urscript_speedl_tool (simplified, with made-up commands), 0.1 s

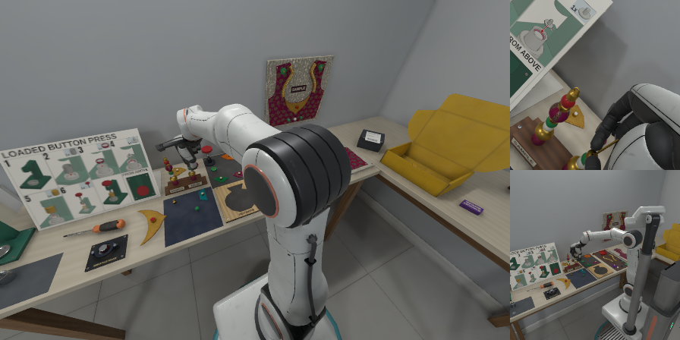R -289 485 578, -2 100 3, -62 -3 78, 2, tips 25 49 155, 26 81 158, 9 64 89, -15 61 79, -32 60 72. Base. Camera 595, 0 66 75, 100 0 0

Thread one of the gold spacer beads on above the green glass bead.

speedl(in_tool([0.000, 0.000, 0.000, 0.00, 0.00, 0.00]), a=5)
rq_move(243)
set_thumb([0.000, -0.010, 0.000])
set_index([-0.001, 0.010, 0.001])
set_middle([0.000, 0.000, 0.000])
set_ring([0.000, 0.000, 0.000])
set_little([0.000, 0.000, 0.000])
set_base([0.000, 0.000, 0.00])
